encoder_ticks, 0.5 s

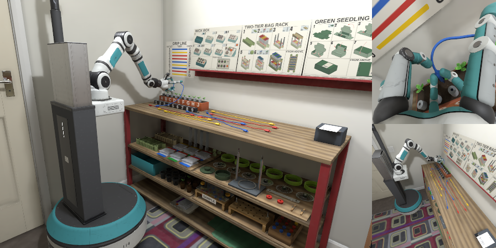R joints -17 39 103 -148 46 -23, 819 144 942, 98 -10 -17, -17 -6 -98, 24, tips 0 -19 133, 110 -36 132, 12 16 133, -12 16 133, -113 -37 129. Torso joints 562. Base. Camera -622 -1312 1173, 71 65 -27, 68 -74 2
1852,2491,3217,368,2575,1783,24,0,-19,133,110,-36,132,12,16,133,-12,16,133,-113,-37,129,562,0,0,2048

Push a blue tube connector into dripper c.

1851,2516,3213,360,2593,1797,8,0,-18,133,114,-37,128,-9,10,117,8,13,124,-113,-36,129,562,0,0,2048
